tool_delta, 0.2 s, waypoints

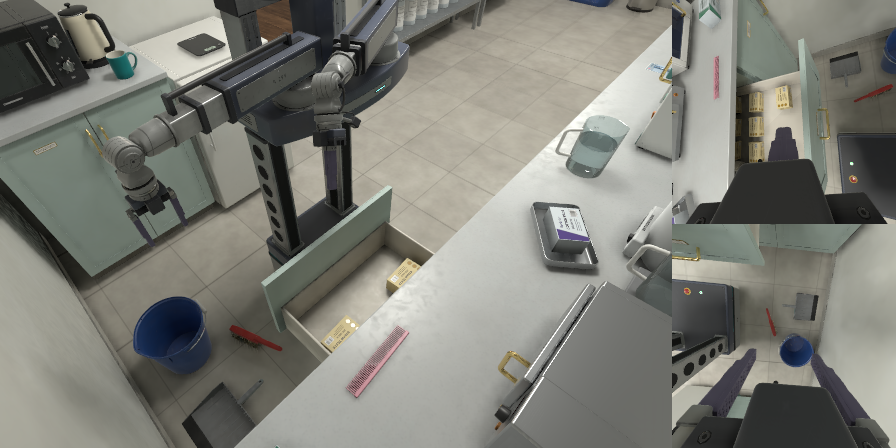R -452 715 629, 0 100 0, -71 0 -70, 80. L -41 673 733, 1 83 -56, -67 42 61, 0. Camera 1072, -3 75 66, 100 5 0

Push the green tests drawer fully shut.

R501500499500500500500 L523525493501505505500
